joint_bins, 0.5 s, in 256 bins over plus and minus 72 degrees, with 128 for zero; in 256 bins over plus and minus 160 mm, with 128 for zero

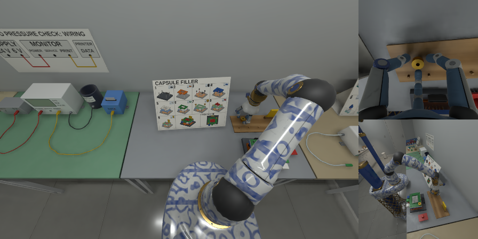R joints 45 51 25 88 -26 46 113, 523 -253 33, 1 0 -100, -55 -84 0, 39, tips 0 -28 147, 23 14 147, -23 14 147. Torso joints 588. Base. Head 0 55. Camera 12 151 751, 57 0 -82, 0 -100 0

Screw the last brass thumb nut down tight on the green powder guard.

128 128 129 128 127 128 129 51 128 133 128 125 126 128 132 126 128 128 128 128 128 128 128
